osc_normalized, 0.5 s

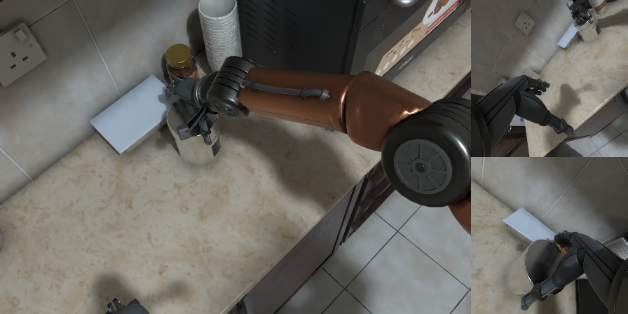R 752 -133 114, 8 16 -98, 99 -15 6, 81, tips 13 -25 94, 18 104 95, 3 104 96, -10 104 93. L 462 147 235, 0 0 -100, -100 0 0, 81, tips 13 10 103, 18 -89 104, 3 -89 105, -11 -90 102. Camera 302 100 825, 40 -29 -87, -69 -72 -8

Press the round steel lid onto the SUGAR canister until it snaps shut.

[-0.039, 0.004, 0.334, 0.000, 0.000, 0.000, -1.00, 0.000, 0.000, 0.000, 0.000, 0.000, 0.000, 0.000, 0.000, 0.000, -0.001, 0.008, -0.002, 0.000, 0.000, 0.000, 0.000, 0.000, 0.000, -1.00, 0.000, 0.000, 0.000, 0.000, 0.000, 0.000, 0.000, 0.000, 0.000, 0.000, 0.000, 0.000]
